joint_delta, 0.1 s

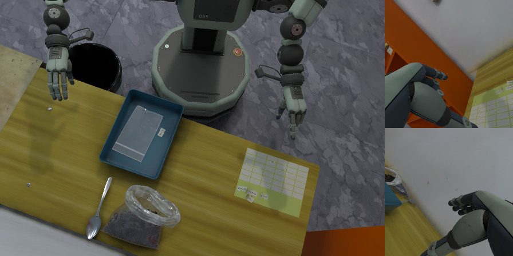R joints 151 102 66 116 52 4 -80, 488 -423 846, 62 13 -77, 77 6 63, 81, tips 12 -10 103, 18 89 104, 3 89 105, -11 90 102. L joints 167 18 22 124 34 27 10, 558 206 859, 58 0 -81, -80 -21 -57, 60, tips 13 11 103, 13 -89 104, 5 -36 62, -8 -34 55. Torso joints 407. Camera 890 -102 1715, -34 5 -94, -5 100 7

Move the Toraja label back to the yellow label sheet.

done
